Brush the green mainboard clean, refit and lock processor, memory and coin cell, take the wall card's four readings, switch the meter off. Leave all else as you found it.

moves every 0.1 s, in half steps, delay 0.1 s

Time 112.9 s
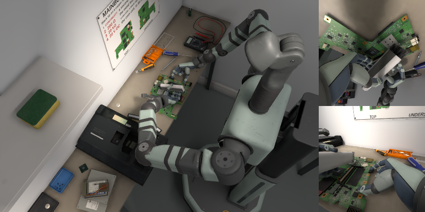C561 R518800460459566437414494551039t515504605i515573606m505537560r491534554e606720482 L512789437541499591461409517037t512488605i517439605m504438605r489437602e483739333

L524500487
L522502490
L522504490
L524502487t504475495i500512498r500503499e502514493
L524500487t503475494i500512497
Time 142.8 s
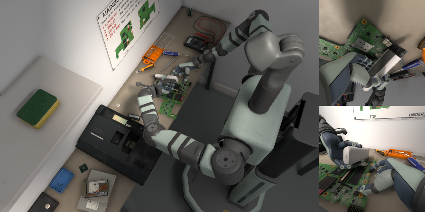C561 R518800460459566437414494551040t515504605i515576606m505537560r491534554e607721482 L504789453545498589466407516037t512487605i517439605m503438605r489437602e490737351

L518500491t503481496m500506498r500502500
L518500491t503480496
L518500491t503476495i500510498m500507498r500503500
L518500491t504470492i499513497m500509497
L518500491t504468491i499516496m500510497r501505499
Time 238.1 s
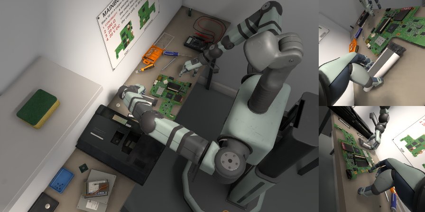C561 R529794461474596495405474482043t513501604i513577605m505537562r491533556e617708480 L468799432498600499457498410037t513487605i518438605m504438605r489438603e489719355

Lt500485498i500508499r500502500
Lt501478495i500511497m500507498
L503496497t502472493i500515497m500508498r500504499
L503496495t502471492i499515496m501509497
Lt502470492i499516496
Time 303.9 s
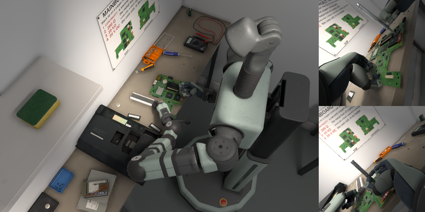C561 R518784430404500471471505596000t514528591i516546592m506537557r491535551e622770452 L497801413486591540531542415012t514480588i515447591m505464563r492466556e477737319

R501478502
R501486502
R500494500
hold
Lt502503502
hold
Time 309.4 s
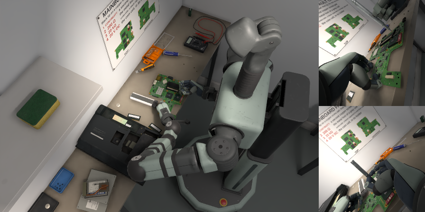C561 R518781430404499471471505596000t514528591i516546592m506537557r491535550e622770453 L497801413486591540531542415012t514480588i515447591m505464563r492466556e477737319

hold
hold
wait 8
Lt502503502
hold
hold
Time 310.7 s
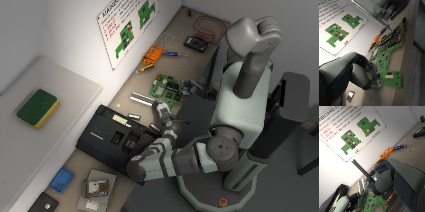C561 R518781430404499471471505596000t515529591i515546592m506537557r491535550e622770453 L497801413486591540531542415012t514480588i515447591m505464563r492466556e477737319

R500498529505492495500
R498496556510482489500e477448608
R499494573510478485500e460422635
R497496575510478485500e448404632
R495496576512476482500t500503498m500500501r500500501e441382621
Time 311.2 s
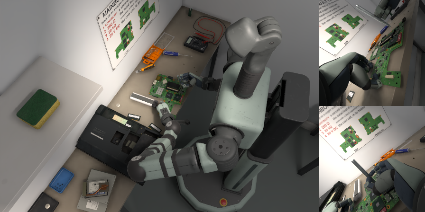C561 R518780441409508460460502592000t515529591i515546592m506537557r491535550e617760471 L497801413486591540531542415013t514480589i515447591m505464563r492466556e477737319

R493498574517476479500e435370604
R491502573520478474500
R488506572523478471500
R485510568528478466500i501498498
R484514564533478460500
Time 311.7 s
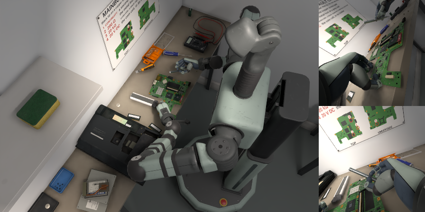C561 R516782461424535446441499581000t515529591i515546592m506536558r491535551e601727496 L497801413486591540531542415013t514480589i515447591m505464563r492466556e477737318

R483516559535480460500e472394503
R482516557535482460500e494418493
R484518548535484460500e504448491
R488522539537488459500e507476494
R491526527539492461500e510510499
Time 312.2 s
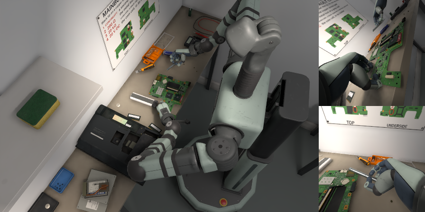C561 R512788476453575452429500570000t515529590i516546592m506537558r491535551e595702497 L497801413486591540531542415013t514480589i515447591m505464563r492466556e477737318

R494528518541496460500e512540505
R498530509539498461500e502572508
R500528506538498463500
R500530506538498463500
R500532506538500465500e439628498 Lt502502501
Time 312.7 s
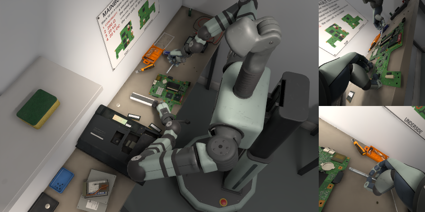C561 R511796481484597482427501568000t515529590i516546592m506537558r491535551e596714499 L497801413486591540531542415013t514480589i515447591m505464563r492466556e477737318

R499530502530500473500e432592495
R498528499517498485500e455544495
R504530499e482516494
R504526499501500498500e496506499
R504518499
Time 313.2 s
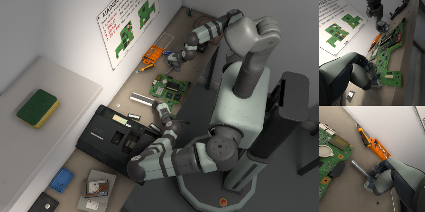C561 R511804483500600499427500568000t515529590i516547592m506537558r491535551e585733498 L497801413486591540531542415012t514480588i515447591m505464563r492466556e477737319

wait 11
Lt501502501
hold
hold
hold
hold
hold
hold
hold
hold
hold
Lt502501501
hold
hold
hold
hold
hold
hold
hold
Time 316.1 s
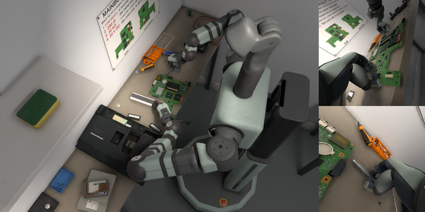C561 R511805483500600500427500568000t514529589i516546591m506537558r491535551e585733498 L498801413486591540531542415011t514479588i515447591m505464563r492466556e477737319

hold
hold
Lt501501501
hold
hold
Lt501500501
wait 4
Lt501502503
Lt502500501
Lt502500501
Lt501501502
Lt501500501
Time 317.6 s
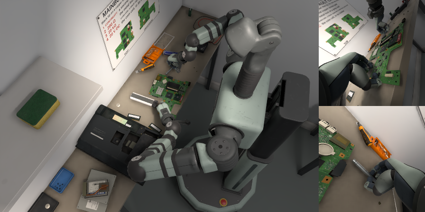C561 R511805483500600500427500568000t514529589i516546591m506537558r491535551e585733498 L498801413486591540531542415010t515478588i515447591m505464563r492466556e477738318

Lt501501502
Lt501500501
hold
hold
Rt501502500i500497499 Lt501500501
Rt501503500i500496499m500500499e494494502
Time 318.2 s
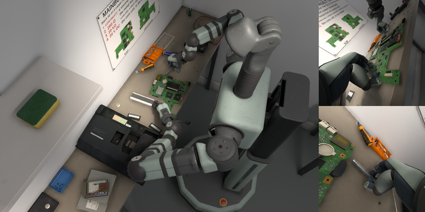C561 R511805483500600500427500568000t514529589i516546591m506537558r491535551e585733498 L498801413486591540531542415009t515477589i515447591m505464563r492466556e477738318

Rr500500499e491486505 Lt501500501
Rm500501498e491482505 Lt501500501
Rr500501498e491484505 Lt501499501
Re488484503
hold
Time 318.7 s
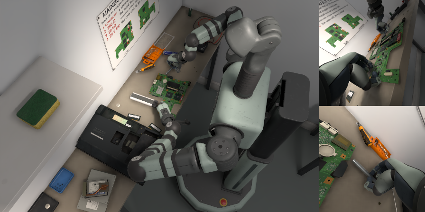C561 R511805483500600500427500568000t515529590i516546591m506537556r491535550e583730499 L498801413486591540531542415007t515475588i515447591m505464563r492466556e477738319

Re490484503 Lt500500501
R504506499499500498500
Re486482504
Lt499500501
Re486482504
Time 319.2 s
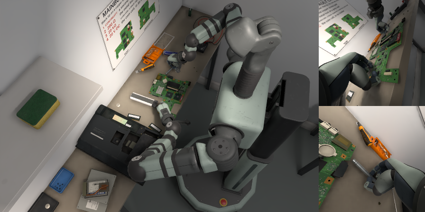C561 R511804483500600500427500568000t515529590i516546591m506538556r491536549e581726500 L498801413486591540531542415006t515474588i515447591m505464563r492466556e477738319

Re484480502
Re484480500
Re484480502
hold
Re485484500
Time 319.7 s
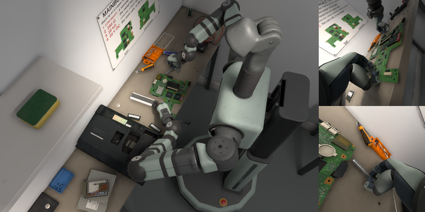C561 R510804483500600500427500568000t515529590i516546591m506538556r491536549e577720500 L498802413486591540531542415005t515473589i515447591m505464563r492466556e477738319

R503502497e479476499
R503490497e485476498 Lt499501502
R503472497
R503450497
R504438493494498502500
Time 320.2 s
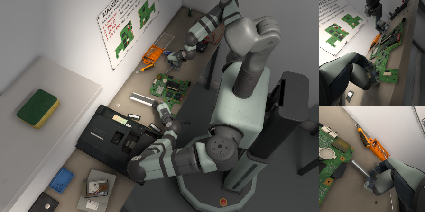C561 R511801483500600500427500568000t515529591i516546592m506538556r491536549e575716500 L498802413486591540531542415005t514472589i515447591m505464563r492466556e477738319

R506438478483492505500
R511446462469484508500 Lt500502502
R513462449456478512500 Lt500503502
R515474440446474514500
R512478437444474515500
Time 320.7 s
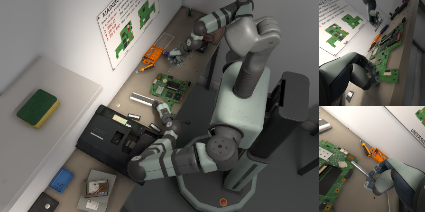C561 R513788473495596474419511557000t515529591i516546592m506538556r491536549e592717499 L498801413486591540531542415004t514472589i515447591m505464563r492466556e477738319

R512478435444474515500 Lt500503502
R512480435444474515500 Lt501504502
R513480434442472516500i501496497m500500499
R514482436442474516500
R514482436444474515500
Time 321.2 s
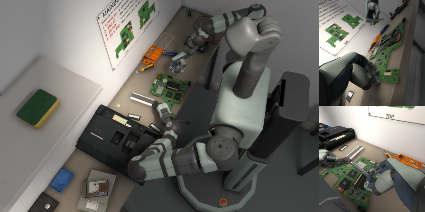C561 R516782455496570429406521526001t515529591i516546592m506538555r491536549e607723495 L497801413486591540531543415005t515473589i515447591m505464563r492466556e477738319

R513482432444474515500
R511484431444474515500
R511484431442474516500
R512484435444472515500
R512484435446470514500e369492521
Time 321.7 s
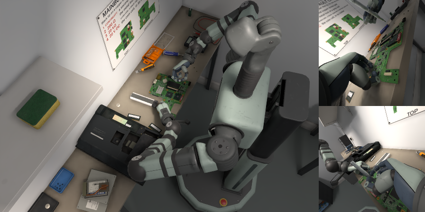C561 R519776437509526404401512494001t515529591i516546591m506537555r491536549e599721498 L497801413486591540531542415005t515473589i515447591m505464563r492466556e477738319

R510488444453462510500
R506498461471448506500
R501504481486436504500
R498508492496430501500
R498510494500428500500
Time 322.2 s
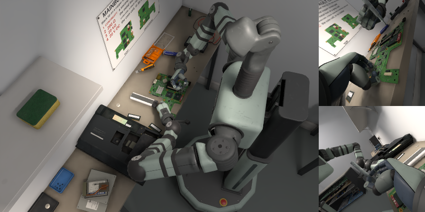C561 R522775427552500414414500448000t515529591i516546591m506537555r491536549e565723499 L497801413486591540531542415005t515473589i515447591m505464563r492466556e477738319

R499510496500428500500
R501510496500426500500
R501510496500426500500
R501510496500428500500
R501512496500428500500
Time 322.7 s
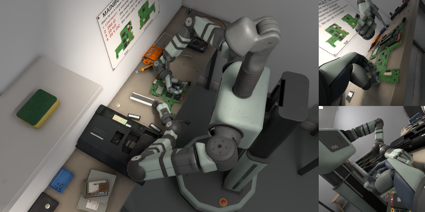C561 R523778428593499465465500407000t515529591i516546591m506537555r491536549e537726486 L497801413486591540531542415005t515473589i515447591m505464563r492466556e477738319

R501512496500432500500
R503514495500442500500e445524426
R503514497501460502500e470530450
R504508499501480502500
Lt500504501
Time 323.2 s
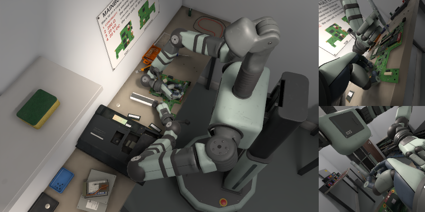C561 R523782429599500514514501401000t515529591i516546591m506537555r491536549e519730468 L497801413486590540531543415005t515473589i515447591m505464563r492466556e477738319

hold
R502500499500500500500
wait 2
R513506501
R519514501 Lt500503501
R517518502
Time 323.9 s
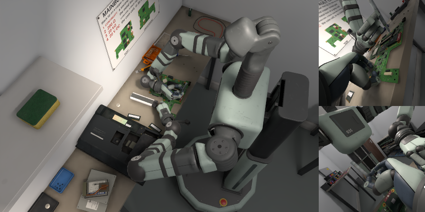C561 R524783429599500515515500401000t515529591i516546591m506537555r491536549e519731467 L497801413486591540531542415006t515474589i515447591m505464563r492466556e477738319

R510516499
hold
R502502499
Lt500502500
hold
